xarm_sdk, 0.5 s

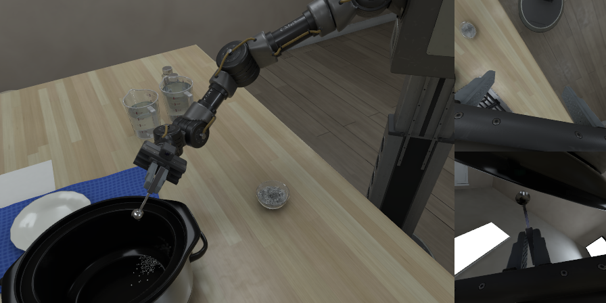R 636 -630 266, 92 31 23, -14 83 -55, 11. L 384 -45 543, 0 0 -100, 0 100 0, 110. Camera 1085 -293 797, -72 -27 -65, -31 95 -5
right.set_servo_cartesian([635.9, -629.8, 265.7, -67.1, 53.6, -52.8])
right.set_gripper_position(84)
left.set_servo_cartesian([384.3, -45.3, 543.3, 180.0, 0.0, -180.0])
left.set_gripper_position(850)

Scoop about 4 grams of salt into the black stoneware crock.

right.set_servo_cartesian([637.3, -628.0, 264.6, -67.2, 53.6, -52.8])
right.set_gripper_position(3)
